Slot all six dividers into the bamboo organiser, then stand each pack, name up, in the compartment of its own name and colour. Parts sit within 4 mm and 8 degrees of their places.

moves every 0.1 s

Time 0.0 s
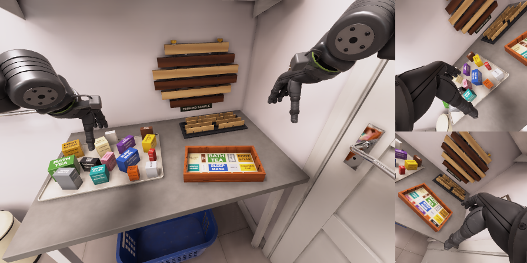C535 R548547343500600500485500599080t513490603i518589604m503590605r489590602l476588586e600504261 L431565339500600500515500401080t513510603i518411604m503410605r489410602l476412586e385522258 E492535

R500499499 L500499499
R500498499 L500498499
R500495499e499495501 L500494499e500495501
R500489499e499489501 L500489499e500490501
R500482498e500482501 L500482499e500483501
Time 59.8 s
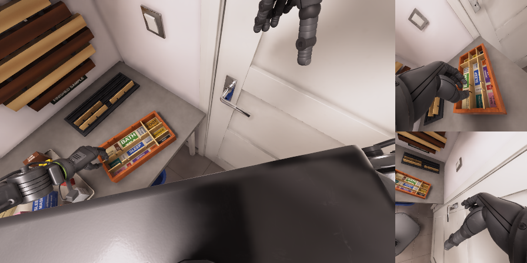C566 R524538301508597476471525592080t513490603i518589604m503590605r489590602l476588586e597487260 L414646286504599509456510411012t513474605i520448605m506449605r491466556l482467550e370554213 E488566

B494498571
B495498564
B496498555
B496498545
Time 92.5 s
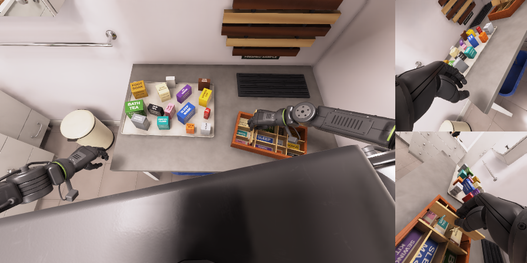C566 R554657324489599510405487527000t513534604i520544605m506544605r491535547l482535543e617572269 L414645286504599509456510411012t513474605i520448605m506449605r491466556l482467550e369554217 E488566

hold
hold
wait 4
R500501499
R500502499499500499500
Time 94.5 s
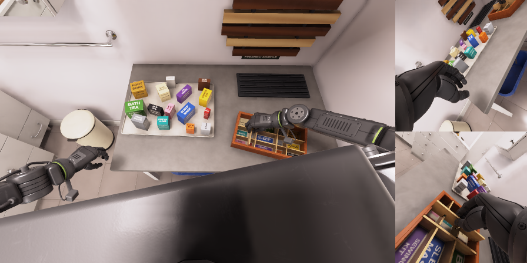C566 R554664324490599505405489528000t513534604i520544605m506544605r491535547l482535542e615578270 L414645286504599509456510411012t513474605i520448605m506449605r491466556l482467550e369554217 E488566

R501507500497500500500
R500507501497500500500
R501507500
R500507500
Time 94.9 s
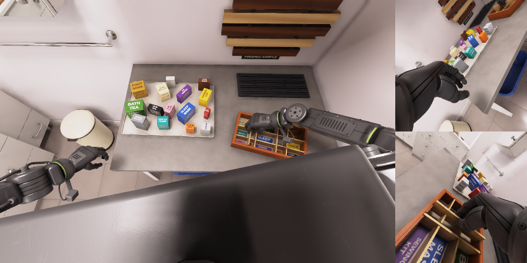C566 R554666325490600502405490528000t513534604i520544605m506544605r491535547l482535542e613580271 L414645286504599509456510411012t513474605i520448605m506449605r491466556l482467550e369554217 E488566

R500507499
R500507499
R501506499
hold
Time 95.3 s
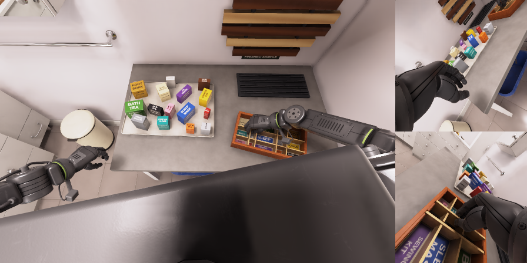C566 R554669325490600501405490528000t513534604i520544605m506544605r491535547l482535542e612582270 L414645286504599509456510411012t513474605i520448605m506449605r491466556l482467550e369554217 E488566

hold
hold
hold
R500499499t503518492i498490496m499490495
R500498499t501503499i500498499m500498499
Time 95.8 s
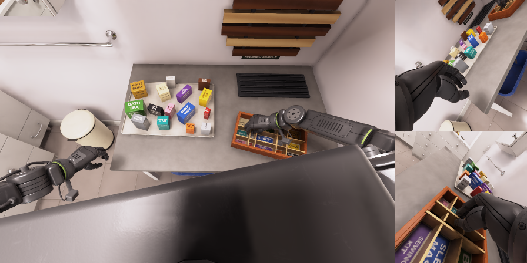C566 R554669324490600501405490528000t513533604i520544606m507544605r491535547l482535542e612582270 L414645286504599509456510411012t513474605i520448605m506449605r491466556l482467550e369554217 E488566

R500497499t500499500i500501500m500501500
R500496499t500499500i500501500m499501500
R500491499t500499500i500502500m500502500
R500484500t500498500i500502500m500502500
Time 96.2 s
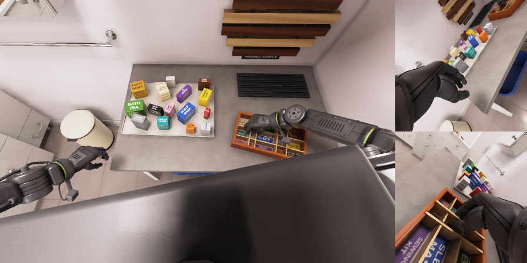C566 R554668324490600501405490528003t513531604i520546606m507546606r491535547l482535542e612582270 L414645286504599509456510411012t513474605i520448605m506449605r491466556l482467550e369554217 E488566

R498471502500502501500t500495500i499506500m499506500r500500501l500499502
R495461507500505500500r500499503l500499503
R486462518500511499500t500498500r500499506l501498505
R477469529500518499500i500501500l500500503
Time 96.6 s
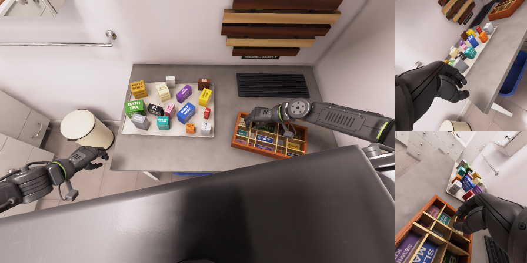C566 R553658327491600502406491533012t513527604i519552606m506552606r492534550l482534545e615575272 L414645286504599509456510411012t513474605i520448605m506449605r491466556l482467550e369554217 E488566

R465481543499527499500l500500501
R457489554499533499500r500500502l500500501
R451494562499538498500
R450496566500540498500r500500502
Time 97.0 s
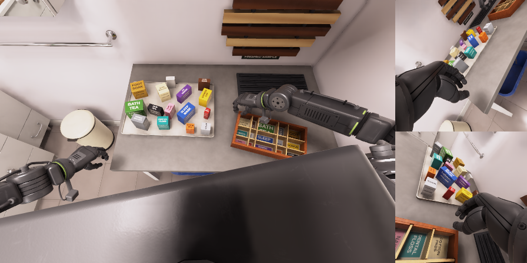C566 R541654341494600502420494559012t513527604i520552606m506552606r492534554l482533548e609582278 L414645286504599509456510411012t513474605i520448605m506449605r491466556l482467550e369554217 E488566

R450497567500542498500l500500501
R450498567500543498500l500500501
R450499567499543498500r500500501l500500501
R450499566499542498500l501500501
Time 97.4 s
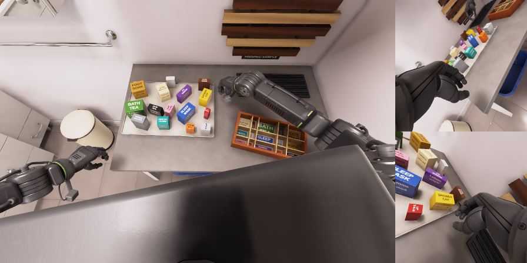C566 R523653365497600503458496591012t513527604i520552606m506552606r492534555l481533549e588600286 L414645286504599509456510411012t513474605i520448605m506449605r491466556l482467550e369554217 E488566

R451499564498541498500
R452499560498539498500
R458501551498533498500l500500501
R466503540499526499500
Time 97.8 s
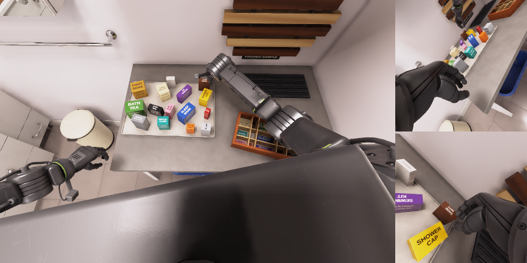C566 R510653384500600501497499600012t513527604i520552606m506552606r492534556l482533550e559604298 L414646286504599509456510411012t513474605i520448605m506449605r491466556l482467550e370554216 E488566

R478507525499517499500
R488510512500510500500
R495509503
R499506500500502500500
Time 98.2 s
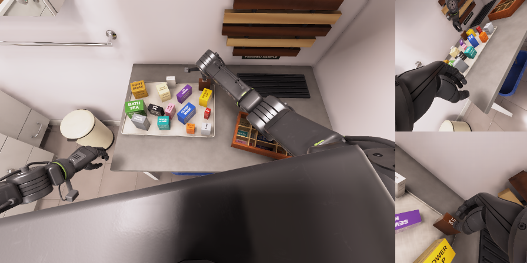C566 R505656389500600500508500600012t513527604i520552606m506552606r492534556l482533550e546600303 L414646286504599509456510411012t513474605i520448605m506449605r491466556l482467550e370554216 E488566

hold
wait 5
R502499499
hold
hold
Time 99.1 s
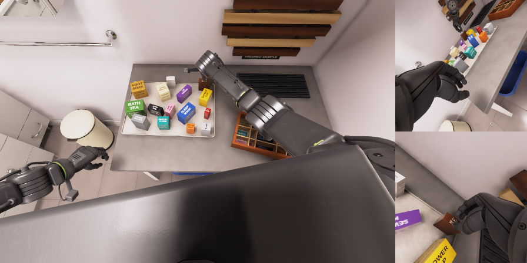C566 R505656389500600500509500600012t513527604i520552606m506552606r492534556l482533550e545600304 L414646286504599509456510411012t513474605i520448605m506449605r491466556l482467550e370554217 E488566

R502502499t500494500i500506499m500505499
R503505498500501500500t500491500i500509499m500508499
R503509498i500508500m500507500
R502512498
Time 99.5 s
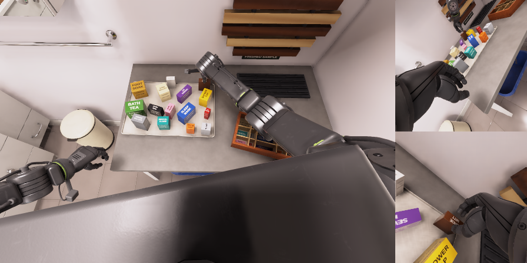C566 R505658389500600500510500600028t513519604i520560605m506560605r492534556l482533550e545600303 L414646286504599509456510411012t513474605i520448605m506449605r491466556l482467550e370554217 E488566

R501513499
R501510499
R501506499
hold
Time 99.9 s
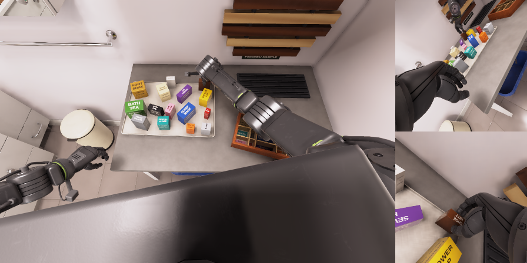C566 R505661389500600500510500600029t513518604i520561605m506560605r492534556l482533550e543600303 L414646286504599509456510411012t513474605i520448605m506449605r491466556l482467550e370554217 E488566

hold
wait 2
R501500499t500505500i500495500m500495500
hold
Ri500495500m500495500
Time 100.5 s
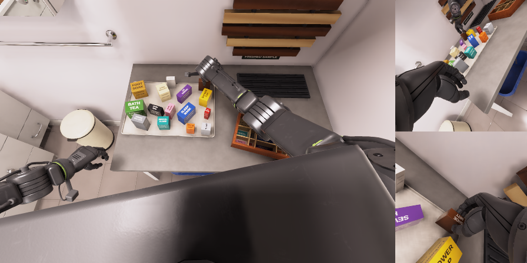C566 R505662389500600500510500600023t513521604i520557605m506557605r492534556l482533550e543600303 L414646286504599509456510411012t513474605i520448605m506449605r491466556l482467550e370554217 E488566

R501500500t500504500i500495500m500495500
Ri500495500m500494500
Rt500499500i500494500m500499500
Rt500504499i500498499m500498499
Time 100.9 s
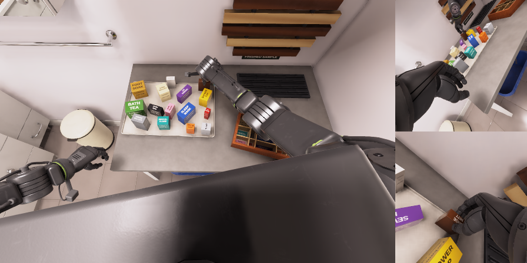C566 R505662389500600500510500600018t513522605i520553606m506553606r492534556l482533550e543600304 L414646286504599509456510411012t513474605i520448605m506449605r491466556l482467550e370554217 E488566

Rt501510498i500498499m499497498r500500498l500500498
Rt501514496i499497498m499495497
R501498499r500500497l501500498
R501492498t501512497i499493498m500493498l501501498
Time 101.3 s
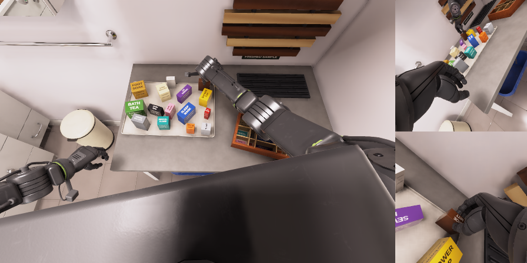C566 R505662389500600500510500600016t513524604i520554605m505553605r492534554l482533548e543600304 L414646286504599509456510411012t513474605i520448605m506449605r491466556l482467550e370554217 E488566

R501483499m500493498r500500498
R502468499r500500498l500500498e515498502
R503456498500499500500
R508450492501495501500r500500498l500500498
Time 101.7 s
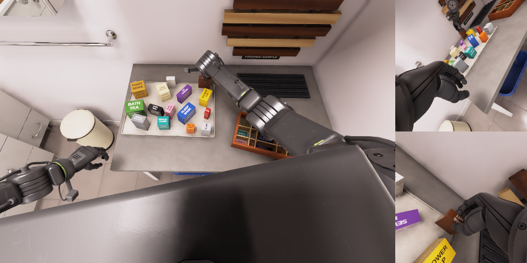C566 R506654389500600500510500600016t513524604i520553605m505552605r492534551l482534546e547600304 L414645286504599509456510411012t513474605i520448605m506449605r491466556l482467550e370554217 E488566

R517452485501489501500
R531464472502480501500r500500498l500501498
R544477460502472502500
R555489450503464502500
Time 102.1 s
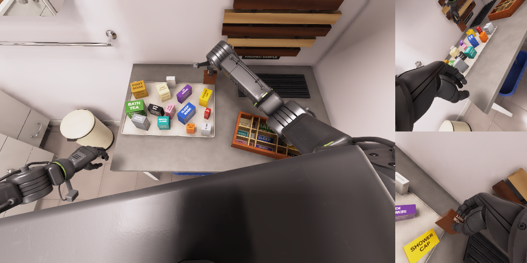C566 R513642383499600502493498600016t513524604i520553605m505552605r492534549l482535544e563602299 L414646286505599509456510411012t513474605i520448605m506449605r491466556l482467550e370554216 E488566

R562495443503459503500r500501499l500501499e600485457
R565498440503456504500
R566499438502455504500
R566499438502455505500
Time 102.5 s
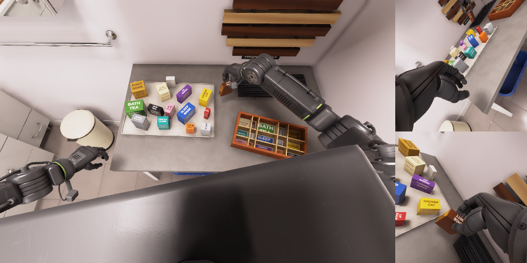C566 R531641365495600504450494586016t513524604i520553605m505552605r492535548l482536543e593596286 L414645286504599509456510411012t513474605i520448605m506449605r491466556l482467550e369554217 E488566

R566499439501455506500r500501499
R567499442501456506500
R565501446501459506500
R556507454501464506500
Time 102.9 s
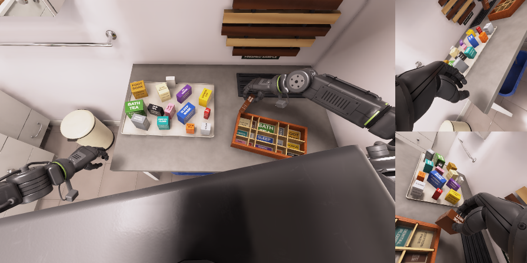C566 R551642347489599501416490553016t513524604i520553605m505552605r492536547l482536543e613577275 L414645286504599509456510411012t513474605i520448605m506449605r491466556l482467550e369554217 E488566

R545515462501470506500
R530520474500480504500
R518520485500488502500
R508514492
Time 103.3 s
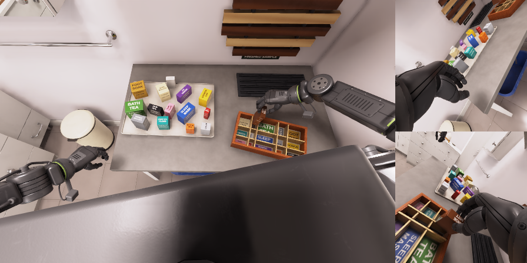C566 R562646337484599498406485531016t513524604i520553605m505552605r492536547l482536543e615575271 L414645286504599509456510411012t513474605i520448605m506449605r491466556l482467550e369554217 E488566

R504508496
hold
hold
hold
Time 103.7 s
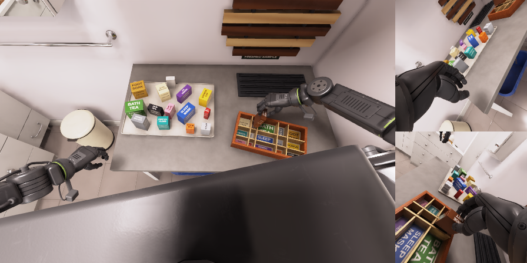C566 R564649336484599498405485528016t513524604i520553605m505552605r492536547l482536543e615577271 L414645286504599509456510411012t513474605i520448605m506449605r491466556l482467550e369554217 E488566

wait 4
R499499500
hold
hold
hold
R499500499501498500500
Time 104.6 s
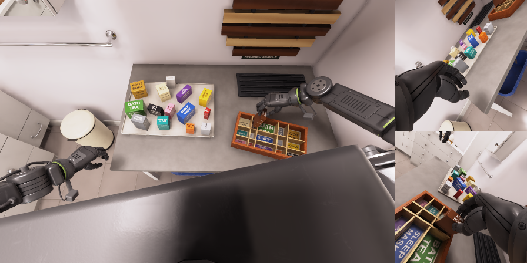C566 R563649336484599498405485528016t513524604i520553605m505552605r492536547l482536543e615577271 L414645286504599509456510411012t513474605i520448605m506449605r491466556l482467550e369554217 E488566

R498500499501496501500
R498502500
R499503500
R499504500
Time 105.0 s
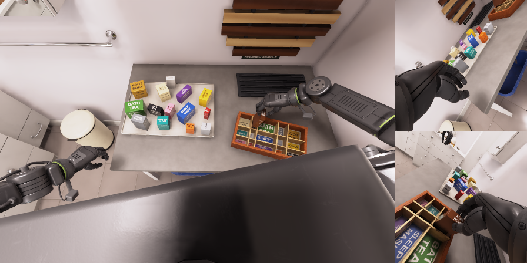C566 R563650337483599498404484524016t513524604i520553605m505552605r492536547l482536543e614578271 L414645286504599509456510411012t513474605i520448605m506449605r491466556l482467550e369554217 E488566

R500504499t500513496m500495498
hold
R500502499
R501501499
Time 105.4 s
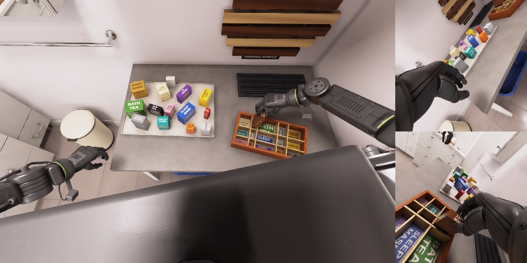C566 R563651337483599498404484524016t512524604i520553605m505553605r492536547l482536543e613579271 L414645286504599509456510411012t513474605i520448605m506449605r491466556l482467550e369554217 E488566

R501501500
R503501500
R504501501
R503501501
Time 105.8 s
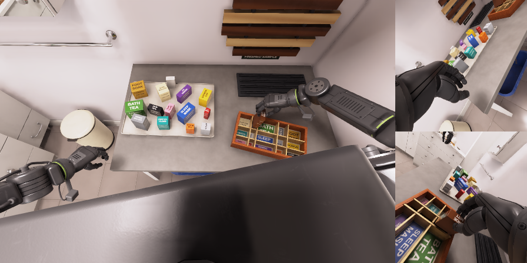C566 R564651337483599498404484524016t512524604i520553605m505553605r492536547l482536543e613580272 L414645286504599509456510411012t513474605i520448605m506449605r491466556l482467550e369554217 E488566

R502503500500500499500
R498506499501500496500
R495510498501500493500
R492513497502501490500
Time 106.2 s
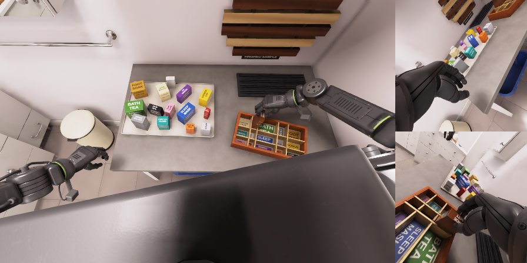C566 R563653337486599498404487524016t512524604i520553605m505553605r492536547l482536543e613580272 L414645286504599509456510411012t513474605i520448605m506449605r491466556l482467550e369554217 E488566

R490515497502501489500
R491515497502500490500
R492514498502500492500
R495512498t502512497m500494498
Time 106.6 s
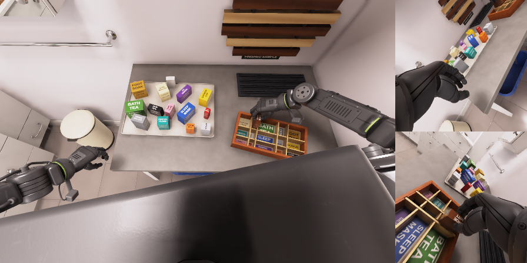C566 R561658336498600500403498524016t512524604i520553605m506553605r492536547l482536543e612581273 L414645286504599509456510411012t513474605i520448605m506449605r491466556l482467550e369554217 E488566

R498509499501500497500
hold
hold
hold
hold
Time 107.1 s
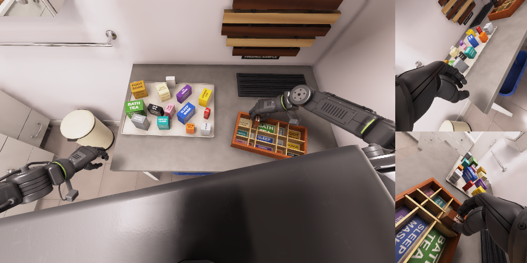C566 R560660336500600501403500524016t513524604i520553605m506553606r492536547l482536543e611582273 L414645286504599509456510411012t513474605i520448605m506449605r491466556l482467550e369554217 E488566

hold
R500499499t501506498i499497499m500497499
R500498499t499500500i500499500m500499500
R500497499t500499500i500501500m500501500
R500496499t500499500i500502500m500502500
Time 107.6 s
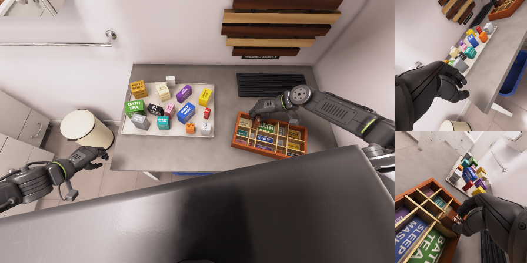C566 R560660336500600501403500524019t513522605i520554605m506554606r492536547l482536543e611582273 L414645286504599509456510411012t513474605i520448605m506449605r491466556l482467550e369554217 E488566

R500491499t500499500i500503500m500503500
R499485499t500498500i500503500m500503500
R496479500500501500500t500495500i500506500m500506500r500500501l500498502
R490477501t500497500r500498505l500499502
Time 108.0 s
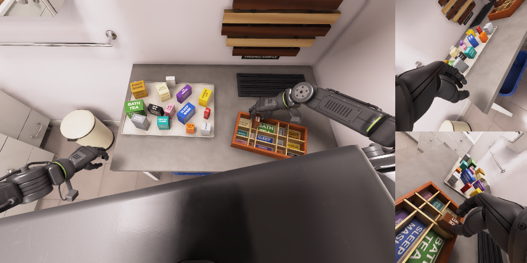C566 R560655336500600501403500525027t513519604i520559605m506559606r492535548l482534544e612580273 L414645286504599509456510411012t513474605i520448605m506449605r491466556l482467550e369554217 E488566

R477482505500503500500i500503500m499503499l500499503
R463489508500504500500r500499503
R446495512500506501500r500500502l501498503
R434498515500507500500r500500502l501498503
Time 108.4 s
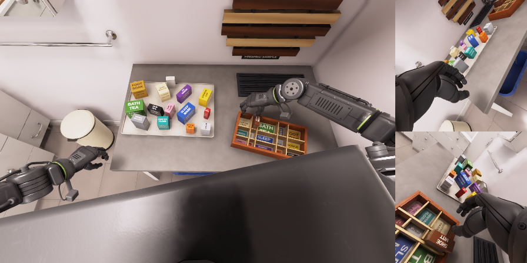C566 R548652339500600500404500529030t512518604i520560605m505561605r492534553l482533547e610582276 L414645286504599509456510411012t513474605i520448605m506449605r491466556l482467550e369554217 E488566

R426499517500509500500l501499503
R422498519500509500500r500500502
R423499518500509501500
R426501517501509501500l500500501
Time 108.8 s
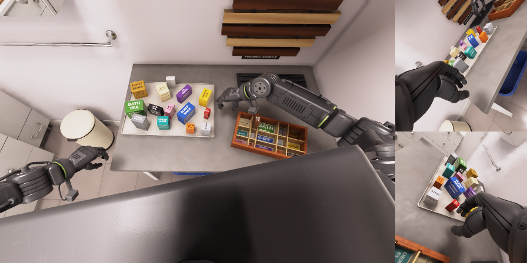C566 R524652345500600499407500538030t512518604i520560605m505561605r492534555l482532549e598593284 L414645286504599509456510411012t513474605i520448605m506449605r491466556l482467550e369554217 E488566

R437509514501507501500r500500501
R450516511501506500500
R468520506
R483518503
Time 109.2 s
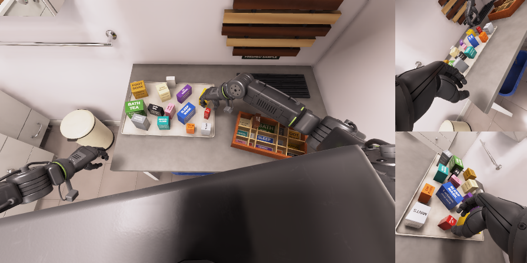C566 R509657349500600500410500544030t512518604i520560605m505561605r492534555l482532550e584601289 L414646286504599509456510411012t513474605i520448605m506449605r491466556l482467550e370554217 E488566

R493513500
hold
hold
hold
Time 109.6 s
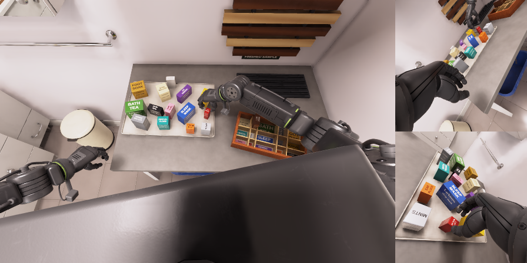C566 R508659349500600500410500544030t512518604i520560605m505561605r492534556l482532550e581602289 L414645286504599509456510411012t513474605i520448605m506449605r491466556l482467550e369554217 E488566

hold
R502502500500501500500
R503505500
R503510499500502500500
R502514499
